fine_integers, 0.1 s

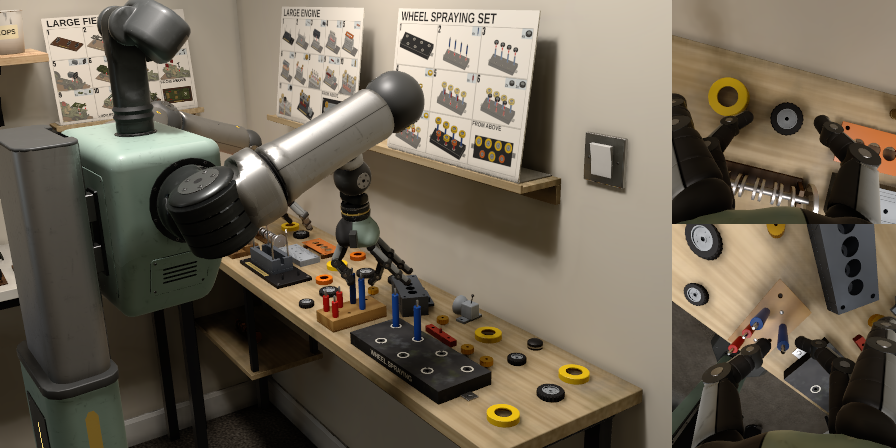R 516 32 98, 10 7 -99, 71 -71 2, 27, tips 0 -25 145, 23 99 132, 0 20 147, -23 99 132. L 709 612 44, 51 7 -86, 12 -99 -1, 71, tips 0 45 145, 23 -102 129, 0 -44 147, -23 -102 129. Base. Camera -371 -1229 718, 52 80 -31, 83 -56 -5
51632,3221,9770,-28739,-11895,-1852,2727,0,-2456,14452,2303,9887,13246,0,2042,14655,-2303,9886,13247,70889,61234,4409,-29870,-1830,-8203,7127,0,4522,14507,2303,-10216,12946,0,-4375,14663,-2303,-10216,12946,0,0,0

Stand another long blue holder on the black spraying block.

51519,3213,9624,-28743,-11902,-1862,1949,0,-2056,14452,2303,10263,12881,0,1544,14654,-2303,10263,12881,70868,61244,4429,-29873,-1833,-8208,7199,0,4588,14506,2303,-10163,13015,0,-4384,14663,-2303,-10163,13015,-12,0,0
